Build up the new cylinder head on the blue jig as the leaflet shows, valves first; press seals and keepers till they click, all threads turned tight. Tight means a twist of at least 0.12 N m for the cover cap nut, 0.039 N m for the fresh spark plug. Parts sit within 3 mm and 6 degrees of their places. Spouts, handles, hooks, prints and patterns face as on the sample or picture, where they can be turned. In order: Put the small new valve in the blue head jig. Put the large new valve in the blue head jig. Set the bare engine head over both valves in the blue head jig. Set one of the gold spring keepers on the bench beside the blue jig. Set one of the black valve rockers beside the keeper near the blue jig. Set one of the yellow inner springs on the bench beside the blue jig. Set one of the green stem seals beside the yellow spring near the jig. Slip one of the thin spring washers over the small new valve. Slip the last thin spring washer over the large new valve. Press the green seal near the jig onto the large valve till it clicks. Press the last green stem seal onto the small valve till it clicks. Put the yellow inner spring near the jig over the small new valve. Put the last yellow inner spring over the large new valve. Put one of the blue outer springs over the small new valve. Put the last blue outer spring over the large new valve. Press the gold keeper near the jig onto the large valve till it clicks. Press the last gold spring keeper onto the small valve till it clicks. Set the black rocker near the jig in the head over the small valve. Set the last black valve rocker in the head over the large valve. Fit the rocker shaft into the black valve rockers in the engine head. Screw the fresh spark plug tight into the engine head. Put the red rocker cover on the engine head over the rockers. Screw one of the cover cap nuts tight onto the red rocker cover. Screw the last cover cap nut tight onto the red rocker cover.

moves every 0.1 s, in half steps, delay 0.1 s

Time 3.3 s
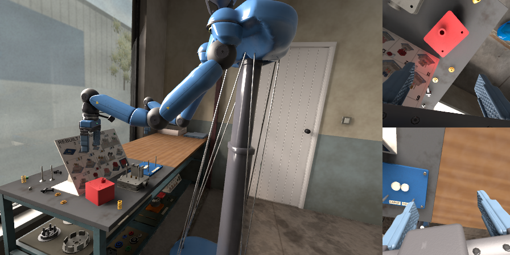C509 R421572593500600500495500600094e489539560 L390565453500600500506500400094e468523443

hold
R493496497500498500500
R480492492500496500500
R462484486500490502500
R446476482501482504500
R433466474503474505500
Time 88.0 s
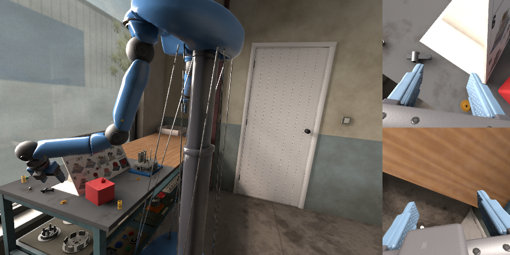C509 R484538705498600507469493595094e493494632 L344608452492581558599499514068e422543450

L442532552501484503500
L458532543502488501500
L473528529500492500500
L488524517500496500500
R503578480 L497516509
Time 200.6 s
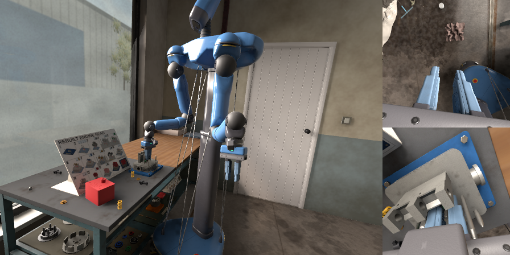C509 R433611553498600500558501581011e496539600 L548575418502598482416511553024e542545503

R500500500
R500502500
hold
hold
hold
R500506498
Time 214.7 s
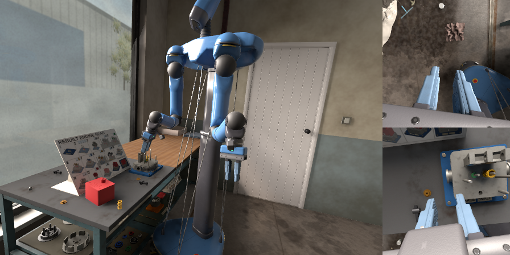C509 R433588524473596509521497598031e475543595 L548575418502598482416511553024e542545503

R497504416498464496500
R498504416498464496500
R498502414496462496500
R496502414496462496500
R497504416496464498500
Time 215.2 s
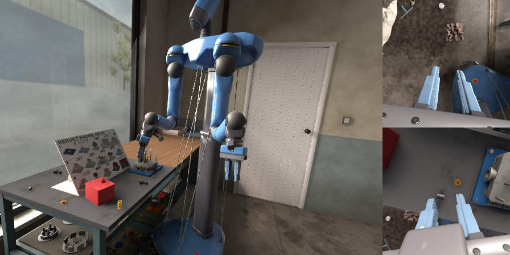C509 R432589500475597497485499599031e469545579 L548575418502598482416511553024e542545503

R497504416496464498500
R498506416496462498500
R498508416496462500500
R498510416496464502500
R497512416496464502500
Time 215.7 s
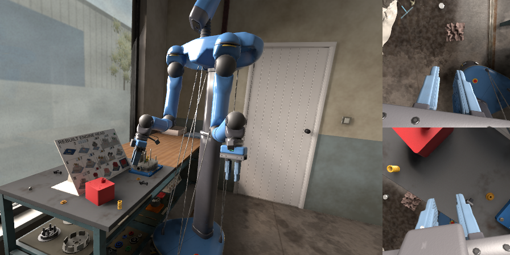C509 R431591477479597486452502588031e465543563 L548575418502598482416511553024e542545503

R497514418494464503500
R499520420494464505500
R497526422494464505500
R497532424494464505500
R498540428495464507500
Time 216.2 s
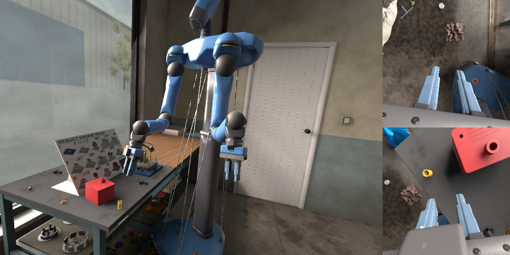C509 R431597454482595476425503566031e461539548 L548575418502598482416511553024e542545503

R499548440493466507500
R498550452493470507500
R499550468495476507500
R500544482496482504500
R499536492498490502500
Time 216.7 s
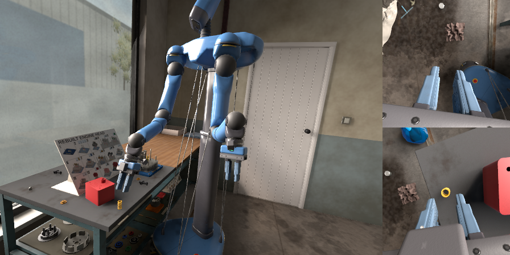C509 R430610441484593467410500543031e458532535 L548575418502598482416511553024e542545503

R498526498
R500514500
hold
hold
hold
R500516502
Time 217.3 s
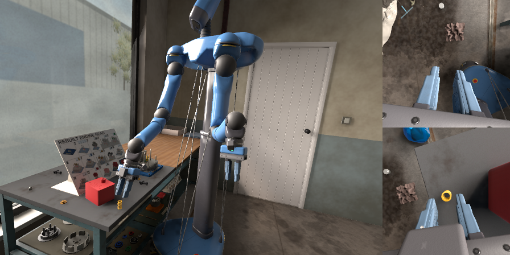C509 R430615440485593466408500540031e458530532 L548575418502598482416511553024e542545503

R500530500
R500532500
R500530500
R500526500
R500516500
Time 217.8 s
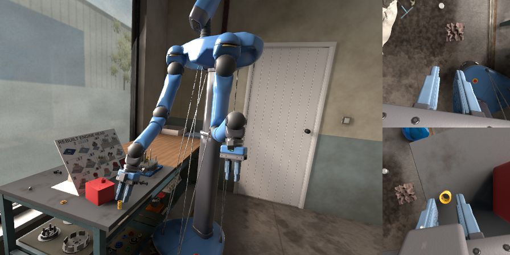C509 R430622440485593466409500540031e456527527 L548575418502598482416511553024e542545503

R500506500
R500502500500498500500
hold
R500500500500500500469
hold
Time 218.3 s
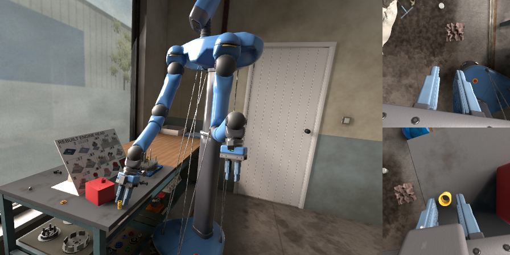C509 R430624440485593466408500540031e455524524 L548575418502598482416511553024e542545503

hold
hold
hold
hold
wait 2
R500482500
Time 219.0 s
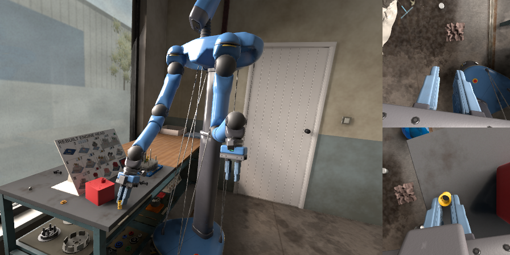C509 R430624440485593466408500540016e455524524 L548575418502598482416511553024e542545503

R500464502500502500500
R501442508500510498500
R501422514502518498500
R500408528504524498500
R500404544504528498500
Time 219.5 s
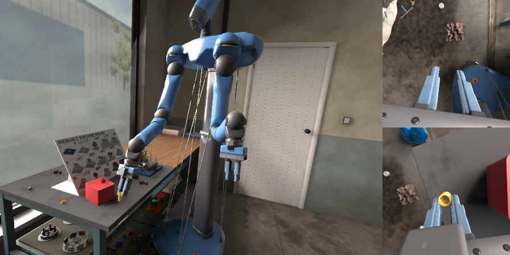C509 R430612441484593467411501546016e458532534 L548575418502598482416511553024e542545503

R500414564504530498500
R501426578504530498500
R500440590504530498500
R501452600504532498500
R501466606504532500500
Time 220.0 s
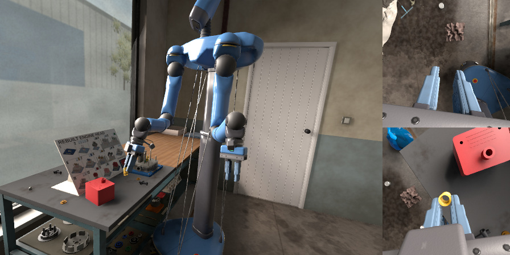C509 R431590459478594475427501568016e463540552 L548575418502598482416511553024e542545503

R500478610502530500500
R500488612502530500500
R500494612502532502500
R502498612502532502500
R502500612502532502500
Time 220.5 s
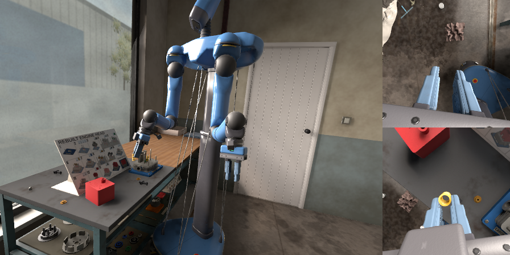C509 R431584489472595483449500586016e468545574 L548575418502598482416511553024e542545503

R500500612502530502500
R500502614500530504500
R502502614500530504500
R502502610498530504500
R501504604498530504500
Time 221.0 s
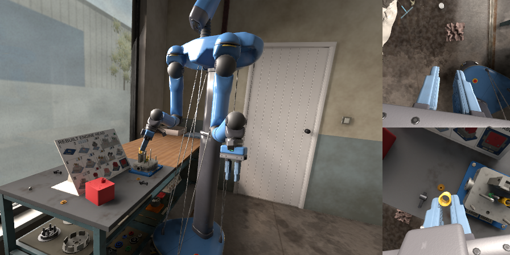C509 R432584520467594492476499597016e476543599 L548575418502598482416511553024e542545503

R503510596500526504500
R501520578500520504500
R499528558500516504500
R501528532
R501524514
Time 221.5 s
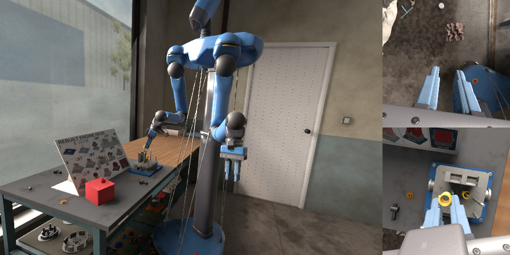C509 R432588544463593499498500600016e486535617 L548575418502598482416511553024e542545503

R500514504500500500500
hold
hold
hold
R500512498
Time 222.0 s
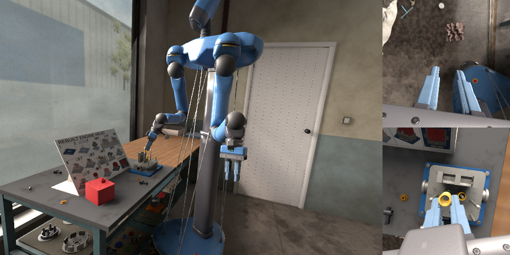C509 R432591546462593500499500600016e487534619 L548575418502598482416511553024e542545503

R500526498
R498536500
R500540500
R500542500
R500538500498500500500
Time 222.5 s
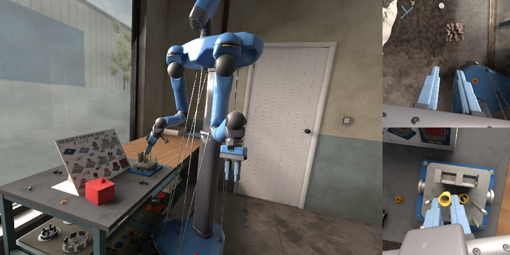C509 R432600546462593500499500600016e487535618 L548575418502598482416511553024e542545503

R500530500
R500522500
R500514500
R500510500
hold
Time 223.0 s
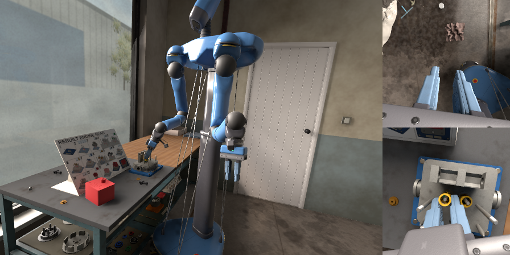C509 R432606546462593499500500600016e487535617 L548575418502598482416511553024e542545503

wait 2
R500504502
R500502502
hold
R500502504
hold
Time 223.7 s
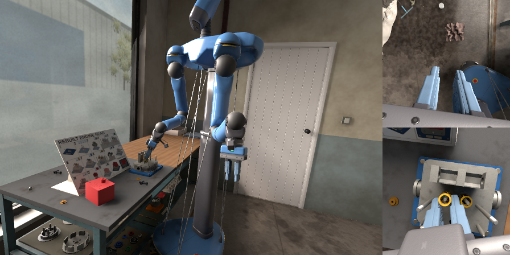C509 R432606546462592499499501600016e487535617 L548575418502598482416511553024e542545503

hold
R500500500
R500502500
hold
hold
hold
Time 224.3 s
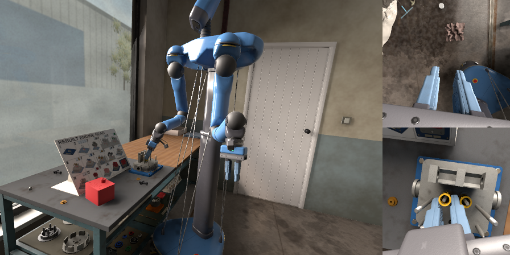C509 R432607546462593499499501600016e487535617 L548575418502598482416511553024e542545503

R500502498
R502506498
hold
hold
R500500500
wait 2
R500504500
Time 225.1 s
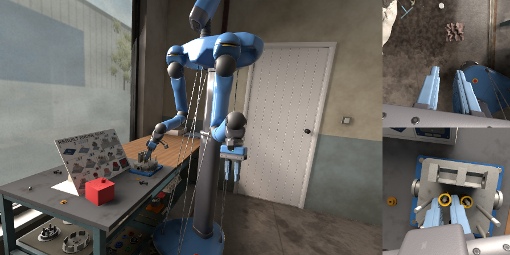C509 R432608546462593499499501600016e486535617 L548575418502598482416511553024e542545503

R500508500
R500508500
R500506500
R500504500
hold
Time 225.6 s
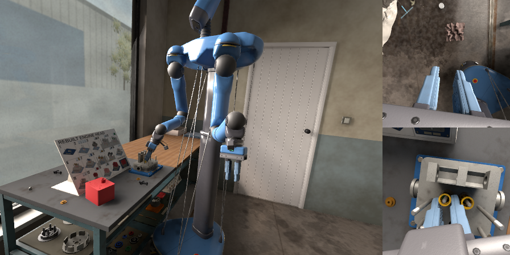C509 R432610546462593499499501600016e486536617 L548575418502598482416511553024e542545503

hold
R500500500500500500510
R500500500500500500504
hold
hold
hold
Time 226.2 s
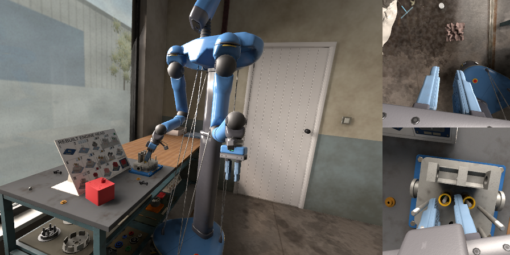C509 R432610546462593499499500600022e486536616 L548575418502598482416511553024e542545503

hold
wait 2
R500484500
R500464500
R500442500
R500424502500500500518
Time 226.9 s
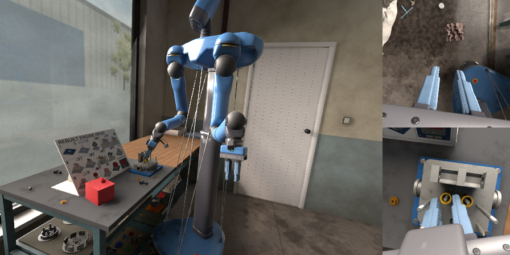C509 R432605546462593499499501600020e487535617 L548575418502598482416511553024e542545503

R498408502502498500500
R492398501502496500500
R478396504502492498500
R463402507502488496500
R441414511502488498500
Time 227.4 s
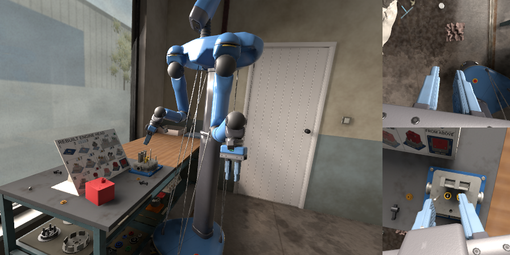C509 R429579546464593498494500600038e490535617 L548575418502598482416511553024e542545503

R425426517504488498500
R413442518504486498500
R405454521502486498500
R400466523502486498500
R398474523502486498500
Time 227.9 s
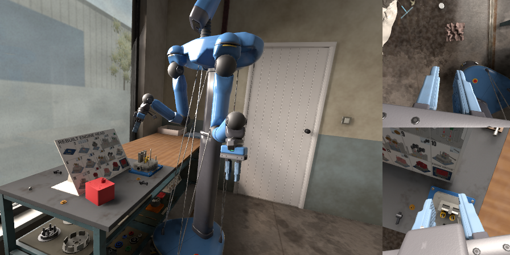C509 R407562551467594495482499598038e489542593 L548575418502598482416511553024e542545503

R396480523502486498500
R396486523504486498500
R398490523504486498500
R398494523502486498500
R396498523500488498500
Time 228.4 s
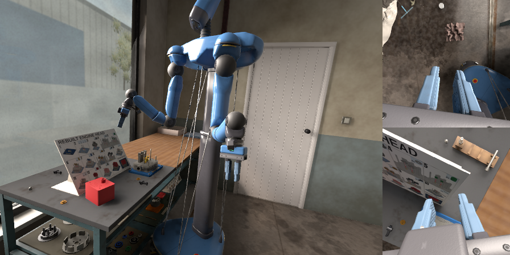C509 R378557557471595492468498595038e464545578 L548575418502598482416511553024e542545503

R396500523500488498500
R395504521502486498500
R397508521502486500500
R397514521502486500500
R397520521500486500500
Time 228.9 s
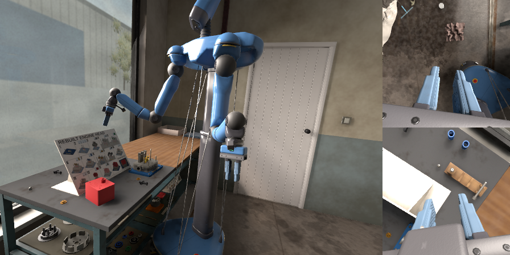C509 R350559564474596489456499590038e438539577 L548575418502598482416511553024e542545503

R399528521500486500500
R403536521500486498500
R409548518500486498500
R417560515500488500500
R433572512500488502500
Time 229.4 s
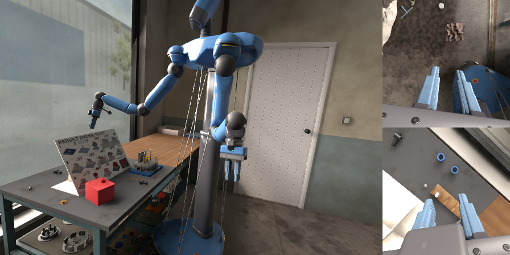C509 R323569570478597485444500583038e416528579 L548575418502598482416511553024e542545503

R449576509500488500500
R468572505500490500500
R484562501502494502500
R496548498
R500530496
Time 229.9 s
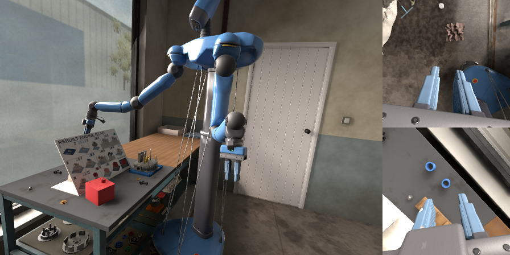C509 R312587572480597484437500578038e403516581 L548575418502598482416511553024e542545503

R502516498
hold
hold
hold
R502504500 L500504500
R502514500e500514500 L500514500e500514500
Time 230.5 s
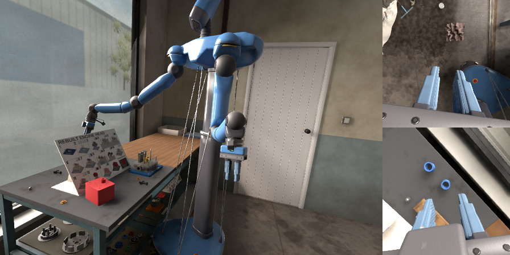C509 R312590572479597484437500578038e403515580 L548575418502598482416511553024e542545503

R500530500e498530500 L500530500e500532500
R500542500e498540500 L500542500e500542500
R500550500e496536500 L500550500e500542504
R500546500e496536500 L500548500e500540504
R500538500e498538500 L500540500e500540500
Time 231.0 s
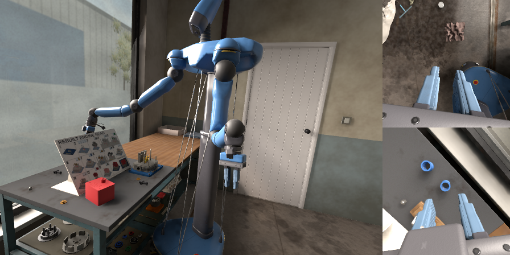C509 R313599572480597484437500578038e402523580 L548584418502598482416511553024e542553504

R500534500e500540500 L500536500e500540498
R500538500e498538500 L502536500e500540500
R500538500e498538500 L502538500e500540500
R500536500e500540500 L500536500e500540500
R500534500e502542500 L500534500e500540498
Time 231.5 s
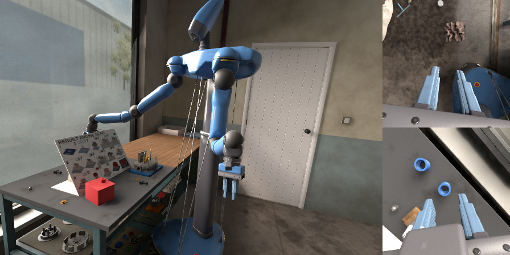C509 R313610572480597484437500578038e402533580 L548595418502598482416511553024e542563504

R500526500e504544502 L500526500e500540496
R500512500e502526502 L500512500e500524496
L500502500
hold
hold
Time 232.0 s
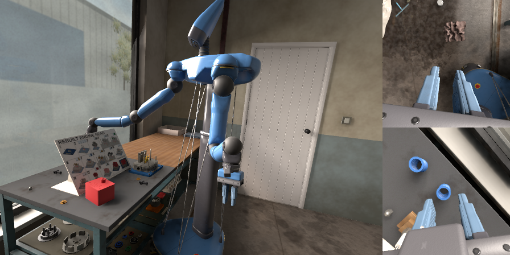C509 R312615572479597484437499578038e403541580 L548601418502598482416511553024e542571503

hold
R502516496
R501530492498498498500
R499532494
R498526498
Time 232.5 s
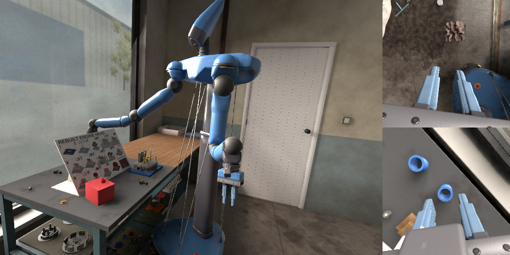C509 R313619571480597483437500577038e401540580 L548601418502598482416511553024e542571503

R500524500
R500516500
R500508500
hold
hold
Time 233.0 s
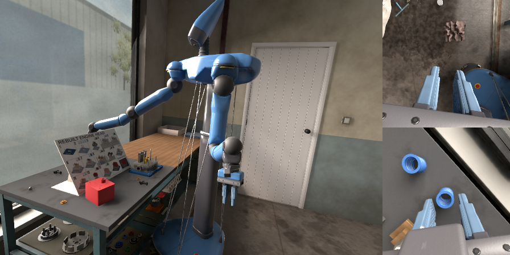C509 R313624571480597483437501577038e397534580 L548601418502598482416511553024e542571503

R500498500500500500461
hold
hold
hold
hold
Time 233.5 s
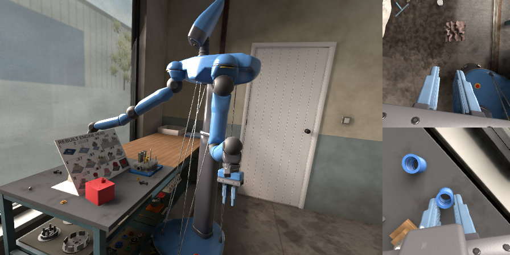C509 R312624571480597483437501577024e397534580 L548601418502598482416511553024e542571503

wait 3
R500496500 L500496500
R500486500e504492500 L500484500e500486500
R500470500e504474500 L500470500e500470500
R502456500e508470499 L502458500e500460500
R504450502e512474499 L502450502e500458498
